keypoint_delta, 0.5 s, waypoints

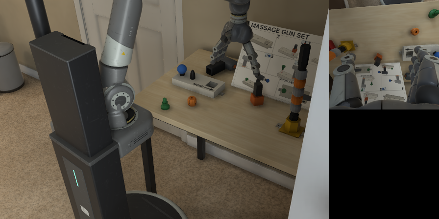R 230 753 1318, 0 100 0, -72 0 69, 152, tips 0 -92 176, 30 89 178, 0 89 178, -30 89 178. Base. Camera 992, -4 59 81, 100 6 0

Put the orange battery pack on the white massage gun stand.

R549545530440498493552501496t500518500i500477500m500477500r500477500 B500500500
